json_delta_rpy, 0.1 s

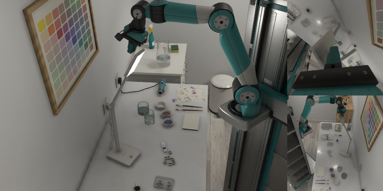R 567 -471 1474, 16 -27 -95, 36 -88 31, 0. Camera 1181 573 2070, -44 -69 -57, -82 57 -6

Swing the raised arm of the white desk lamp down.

{"arm": {"position": {"x": -1.3, "y": 2.4, "z": -1.2}, "rotation": {"roll": 0.4, "pitch": 0.3, "yaw": 0.0}}}
